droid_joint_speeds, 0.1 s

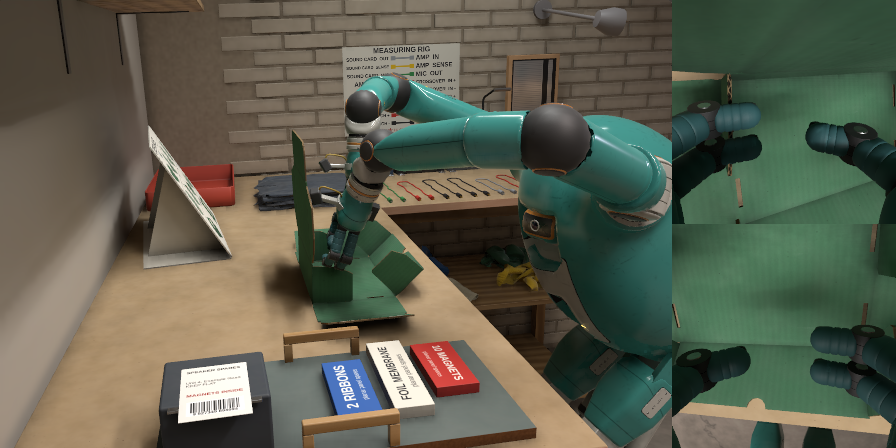R joints 140 58 -90 100 -70 76 -21, 520 -47 101, 11 16 -98, 2 -99 -16, 36, tips 0 -29 129, 12 24 131, -12 24 131. L joints 137 69 -99 103 -77 51 -32, 595 84 82, 34 -37 -86, -13 -93 35, 26, tips 0 22 129, 12 -22 131, -12 -21 131. Torso joints 342. Base. Camera 749 1202 455, -14 -95 -27, -99 16 -3

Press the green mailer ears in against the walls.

[0.04, 0.36, 0.17, 0.30, 0.01, -0.13, 0.00, 0.77, 0.000, 0.026, -0.006, 0.000, 0.000, 0.000, 0.000, 0.000, 0.000, 0.00, 0.00, 0.00, 0.00, 0.00, 0.00, 0.01, 0.77, 0.000, 0.000, 0.000, 0.000, 0.000, 0.000, 0.000, 0.000, 0.000, 0.000, 0.000, 0.000, 0.00]
